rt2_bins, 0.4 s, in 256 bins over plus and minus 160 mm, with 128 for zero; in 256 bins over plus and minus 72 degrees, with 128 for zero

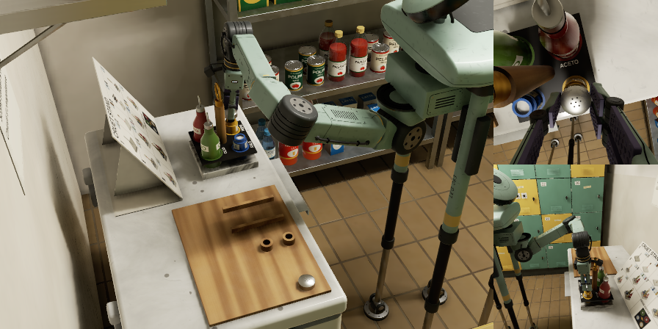R 604 -307 138, 13 -3 -99, -26 -97 0, 38. Camera 982 1162 1181, -21 -74 -64, -95 31 -4

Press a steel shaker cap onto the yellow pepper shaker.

0 129 127 124 128 128 128 196
